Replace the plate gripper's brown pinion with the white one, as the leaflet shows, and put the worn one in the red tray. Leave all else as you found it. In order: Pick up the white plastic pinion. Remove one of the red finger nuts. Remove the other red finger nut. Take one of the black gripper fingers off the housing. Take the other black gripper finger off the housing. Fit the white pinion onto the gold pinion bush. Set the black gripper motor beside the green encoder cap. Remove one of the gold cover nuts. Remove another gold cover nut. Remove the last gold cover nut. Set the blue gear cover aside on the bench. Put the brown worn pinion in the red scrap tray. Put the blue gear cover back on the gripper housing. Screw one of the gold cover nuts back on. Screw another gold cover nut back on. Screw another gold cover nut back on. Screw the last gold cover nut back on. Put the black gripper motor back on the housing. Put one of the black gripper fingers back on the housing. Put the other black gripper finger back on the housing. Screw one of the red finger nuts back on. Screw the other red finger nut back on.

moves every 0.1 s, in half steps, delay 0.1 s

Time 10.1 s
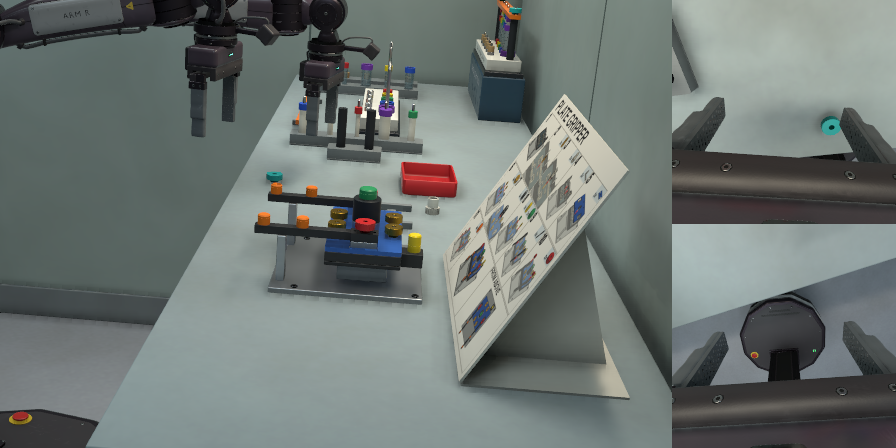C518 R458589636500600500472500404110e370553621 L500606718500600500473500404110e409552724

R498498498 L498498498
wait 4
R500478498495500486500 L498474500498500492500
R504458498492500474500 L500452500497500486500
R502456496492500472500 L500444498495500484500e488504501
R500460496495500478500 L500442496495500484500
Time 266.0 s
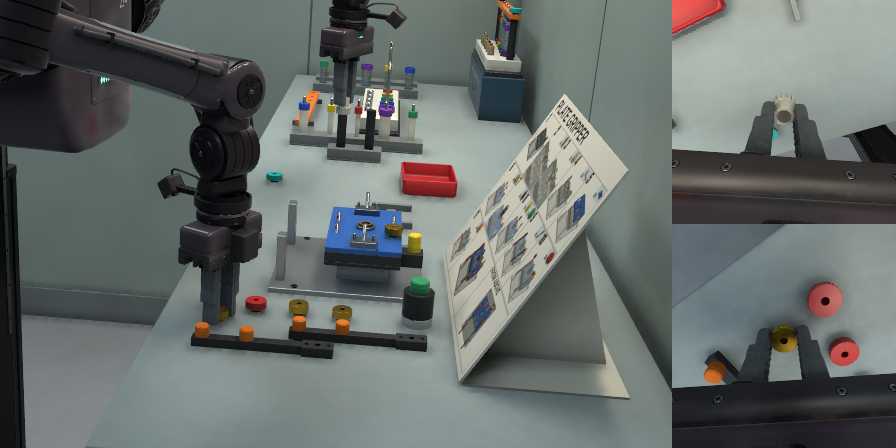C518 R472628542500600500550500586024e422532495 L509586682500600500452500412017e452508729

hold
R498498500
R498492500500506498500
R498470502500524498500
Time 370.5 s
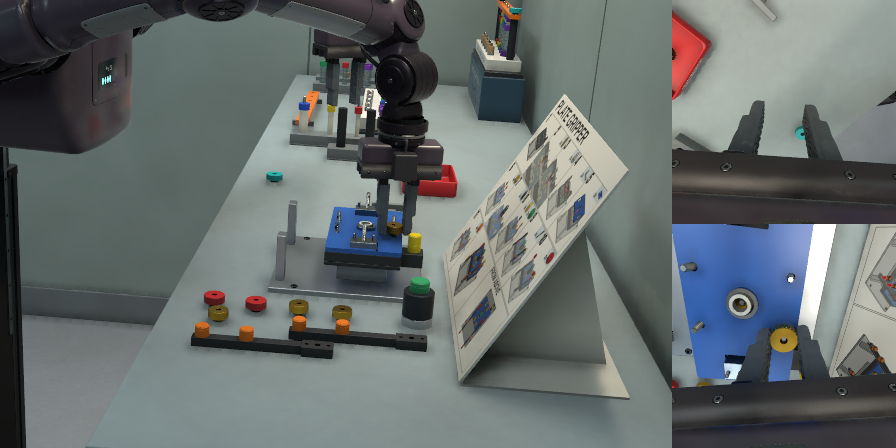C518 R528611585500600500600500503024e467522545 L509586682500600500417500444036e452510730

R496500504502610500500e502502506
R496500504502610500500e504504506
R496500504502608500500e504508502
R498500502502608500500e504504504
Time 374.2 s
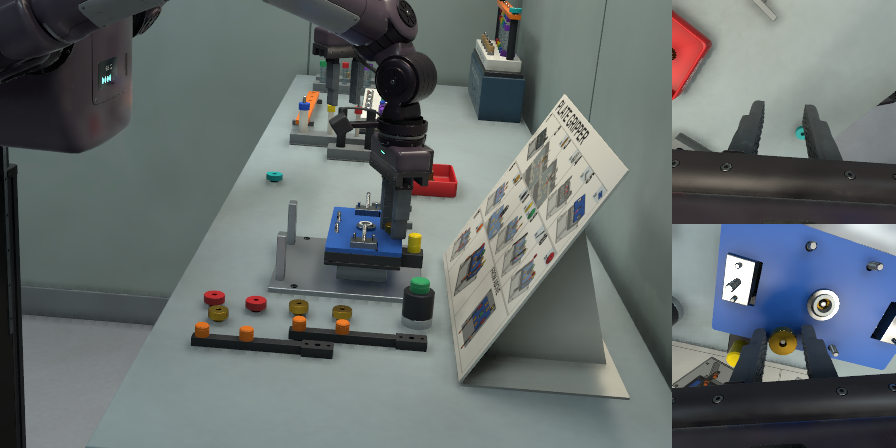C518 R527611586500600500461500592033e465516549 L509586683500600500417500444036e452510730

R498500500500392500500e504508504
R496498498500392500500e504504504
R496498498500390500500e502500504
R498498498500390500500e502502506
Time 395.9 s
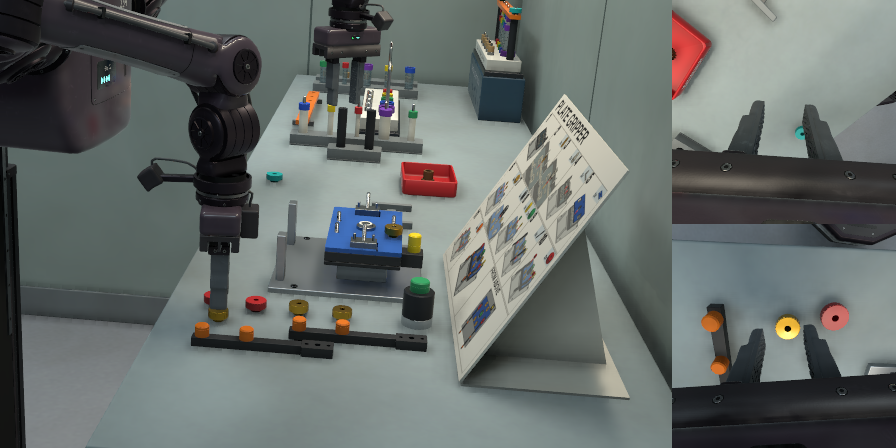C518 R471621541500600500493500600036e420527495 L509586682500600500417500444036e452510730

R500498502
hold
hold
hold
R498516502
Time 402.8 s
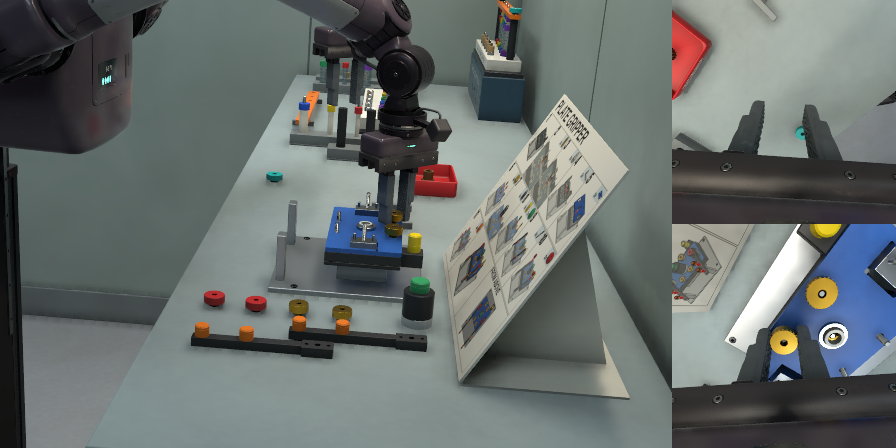C518 R528611599500600500420500440024e466514560 L509586682500600500417500444036e452510730

R496498500500608500500
R496498500500610500500
R496498500500610500500
R496498500500610500500e508522501
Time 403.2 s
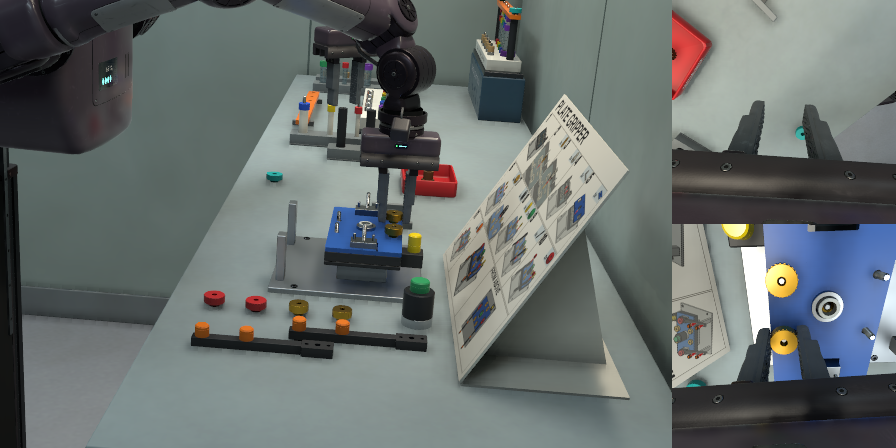C518 R528611599500600499401500511024e468520557 L509586682500600500417500444036e452510730

R494498500500610500500e504512502
R496498500500610500500e502506504
R496498500500610500500e503506508
R496498500500608500500e502506504
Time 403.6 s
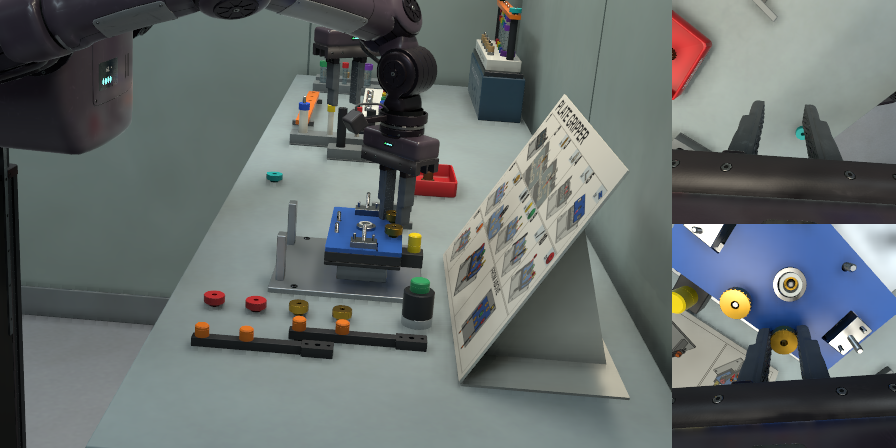C518 R528611599500600500442500581024e469522556 L509586683500600500417500444036e452510730

R496498500500608500500e502504506
R496498500500610500500e502502506
R496498500500610500500e501500508
R496498500498608500500e501502510
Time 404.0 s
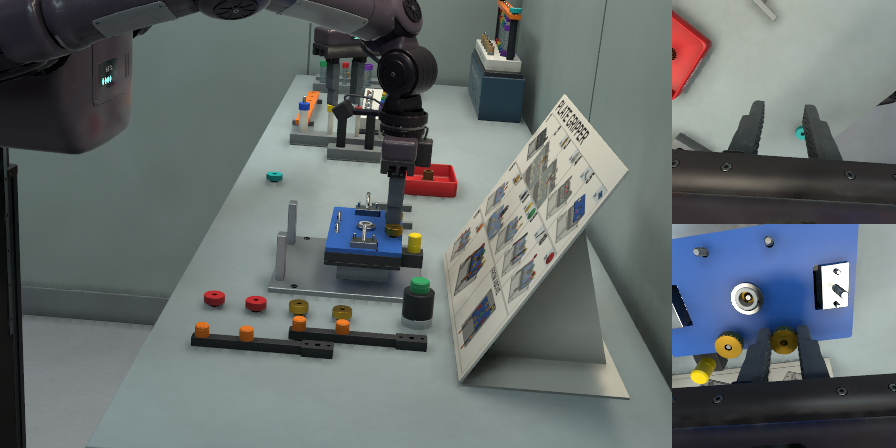C518 R528611599499600500521500598024e469522556 L509586683500600500417500444036e452510730

R496498500498608500500e502506506
R496498500500610500500e504506506
R494498500500610500500e502504504
R494498500500608500500e503504508
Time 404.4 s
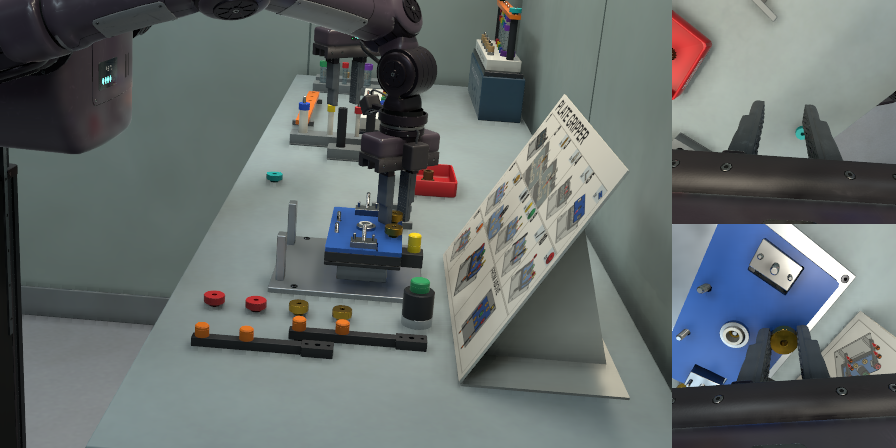C518 R528611599500600500587500550024e469523556 L509586682500600500417500444036e452510730

R496498500500608500500e501502508
R496498500500610500500e501502508
R496498500500610500500e503506508
R496498500500608500500e503506508
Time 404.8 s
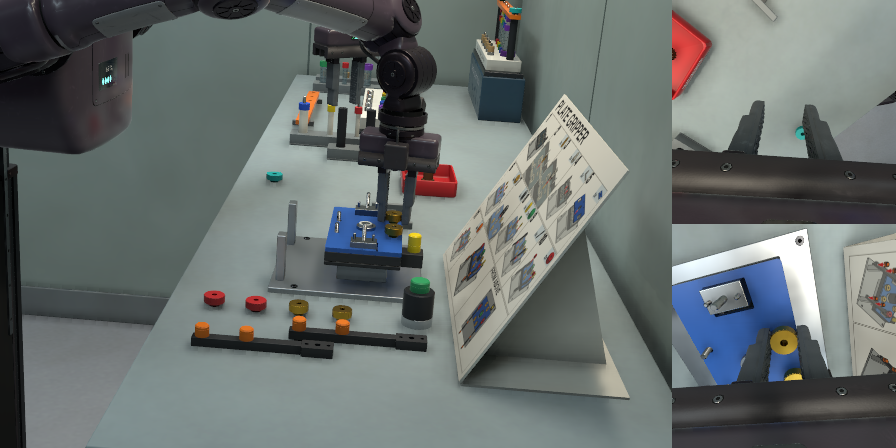C518 R528611599500600500595500469024e469522556 L509586682500600500417500444036e452510730

R496498500500608500500e503504508
R496498500500610500500e503504508
R496498500500608500500e503504508
R496498500500598500500
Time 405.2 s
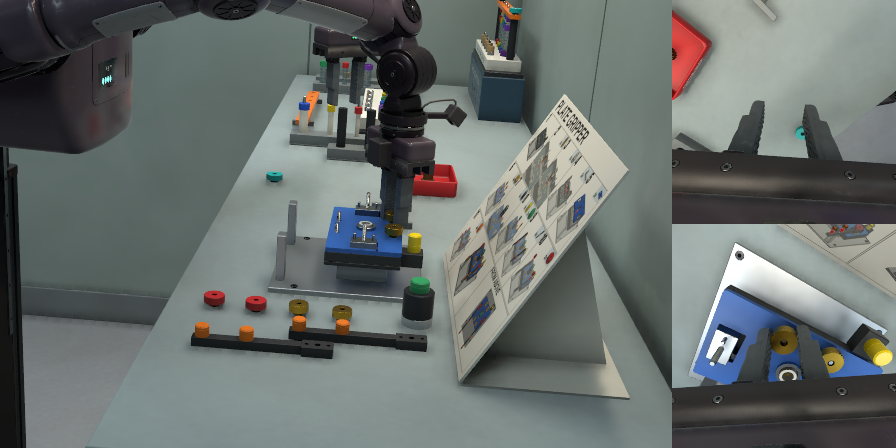C518 R528611599500600500541500409024e469523556 L509586682500600500417500444036e452510730

R496498500500562500500
hold
hold
R496498500500500500500
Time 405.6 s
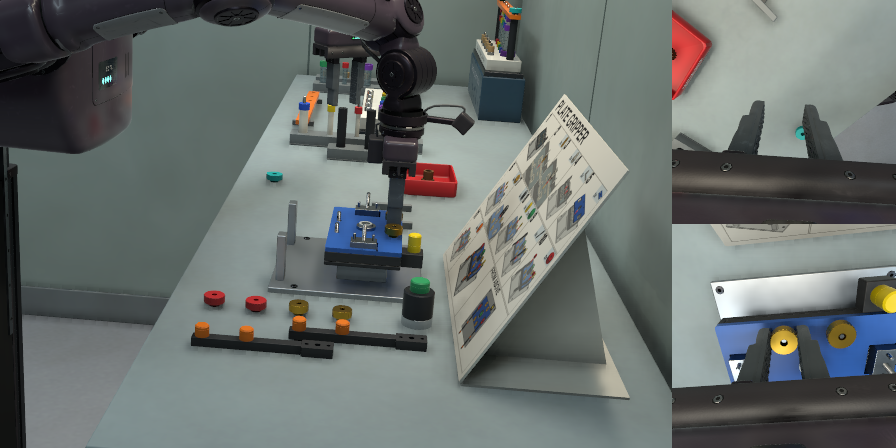C518 R528611599500600500494500400024e469524555 L509586682500600500417500444036e452510730

hold
R496498500500500500515
R496498500500500500509
hold
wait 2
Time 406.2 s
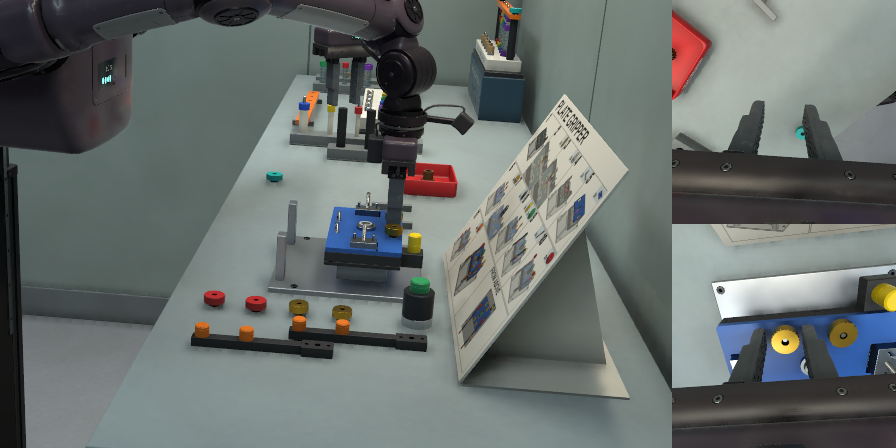C518 R528611599500600500494500400033e469524555 L509586683500600500417500444036e452510730

R496500496
R496500496500492500500
R496498498500452500500e499488516
R498498498500412500500
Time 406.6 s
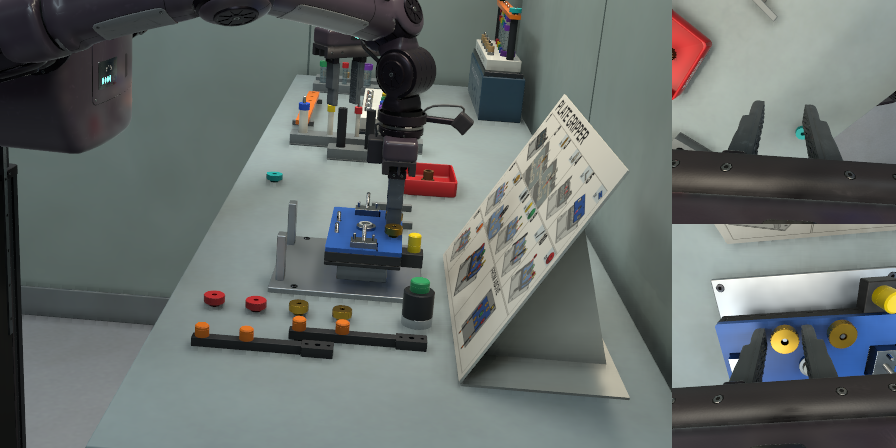C518 R528611599500600500501500400033e469524555 L509586683500600500417500444036e452510730

R498498498500394500500
R496498498500392500500e493476519
R496498498500392500500
R496498498500392500500
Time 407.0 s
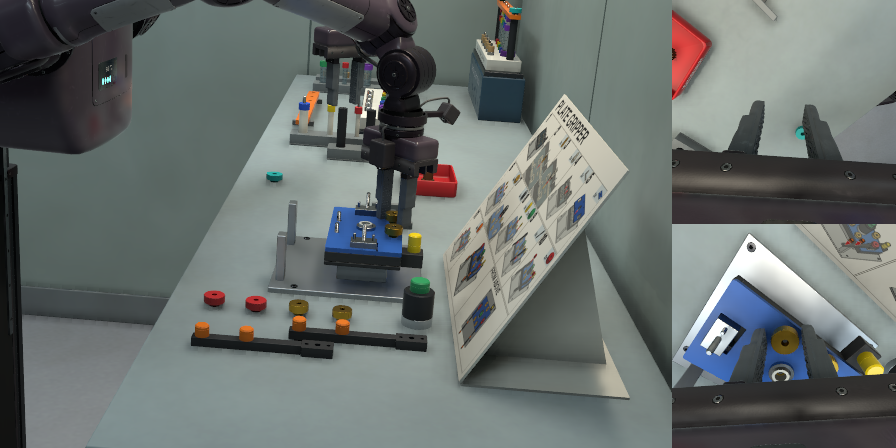C518 R528611599500600500572500431033e468519558 L509586683500600500417500444036e452510730

R496498498502392500500e499492512
R498498500502392500500e501500508
R498498498500392500500e504506506
R496498498500390500500e504506506
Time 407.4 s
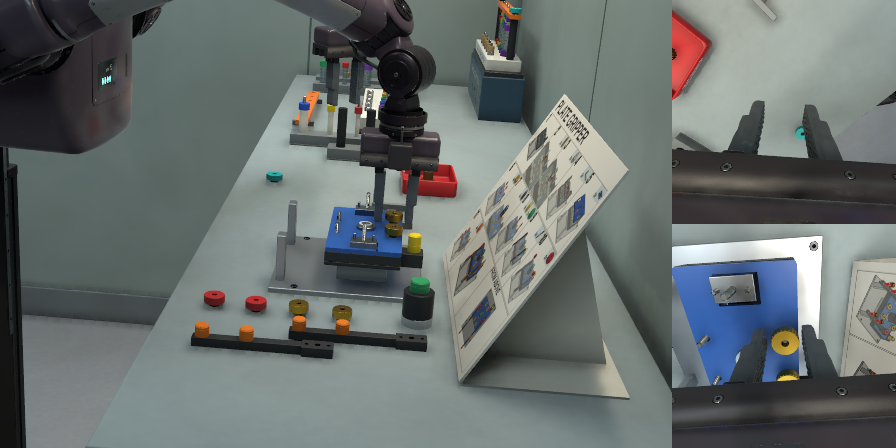C518 R528611599499600500600501507033e466515560 L509586683500600500417500444036e452510730

R496500498500390500500e502504504
R498498498500392500500e502504506
R498498498500392500500e502504506
R496498500502392500500e502504504
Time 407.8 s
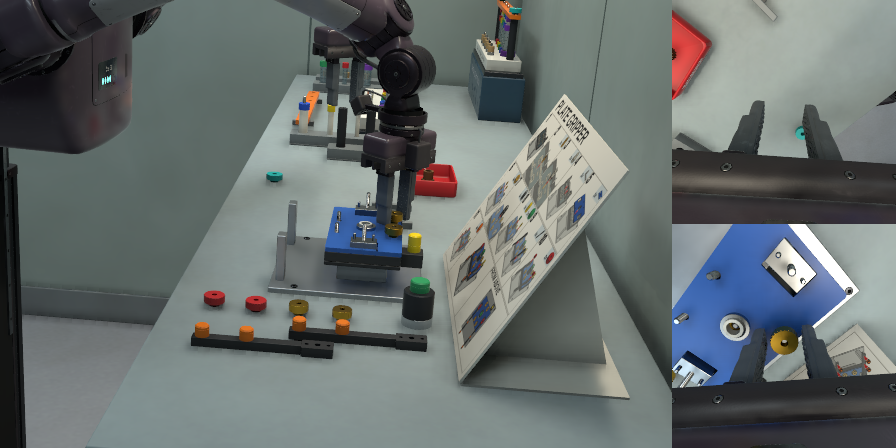C518 R528611599499600499562501579033e467516560 L509586683500600500417500444036e452510730

R496500500502390500500e502504504
R498498498500390500500e502502506
R498498498500392500500e502504504
R498498498502392500500e502504504
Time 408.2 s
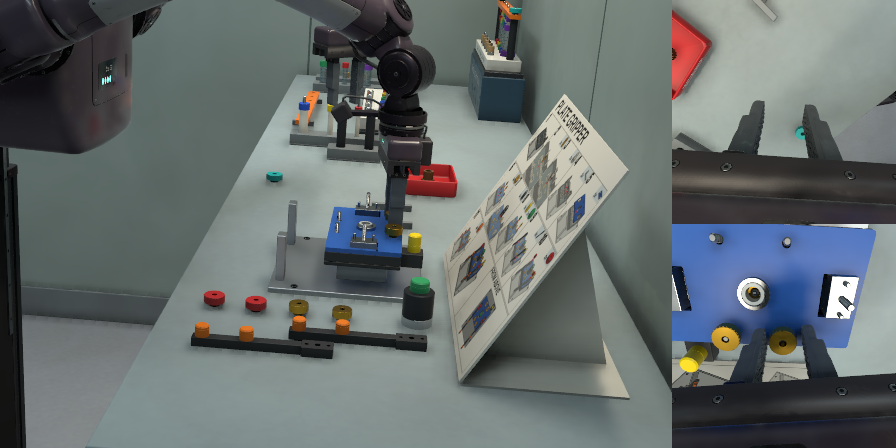C518 R528611599500600499483500598033e466515560 L509586683500600500417500444036e452510730

R496500498502392500500e502504504
R496498498500392500500e502504504
R498498498500390500500e504506506
R498498498500390500500e502502506
